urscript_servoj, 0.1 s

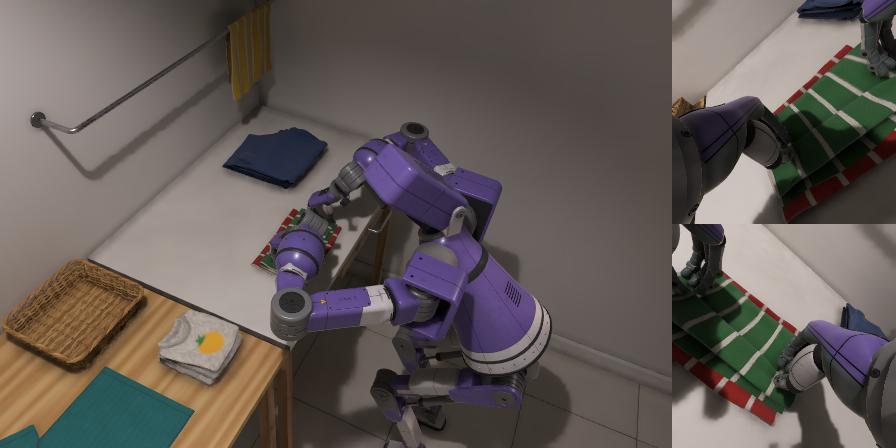R joints 128 49 -89 126 63 -80 72, 497 -103 848, -8 0 -100, 99 14 -8, 13, tips 15 33 124, 21 60 125, 4 61 125, -13 62 122. L joints 130 45 -91 123 62 -79 73, 509 88 848, -8 0 -100, -99 13 8, 9, tips 15 -36 123, 21 -60 125, 4 -61 125, -13 -59 121. Torso joints 266. Base. Camera -20 1036 2032, 27 -67 -69, -90 -42 5
servoj([2.2412, 0.8472, -1.5528, 2.1994, 1.0919, -1.3932, 1.2599]) # right
rq_move(222) # right
set_thumb([0.015, 0.033, 0.124]) # right
set_index([0.021, 0.060, 0.125]) # right
set_middle([0.004, 0.061, 0.125]) # right
set_ring([-0.013, 0.062, 0.122]) # right
servoj([2.2648, 0.7822, -1.5818, 2.1436, 1.0903, -1.3864, 1.2815]) # left
rq_move(231) # left
set_thumb([0.015, -0.036, 0.123]) # left
set_index([0.021, -0.060, 0.125]) # left
set_middle([0.004, -0.061, 0.125]) # left
set_ring([-0.013, -0.059, 0.121]) # left
set_torso([0.266])
set_base([0.000, 0.000, 0.0000])

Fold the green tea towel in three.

set_index([0.021, 0.061, 0.125]) # right
rq_move(222) # left
set_thumb([0.015, -0.033, 0.125]) # left
set_middle([0.004, -0.060, 0.125]) # left
set_ring([-0.013, -0.061, 0.121]) # left
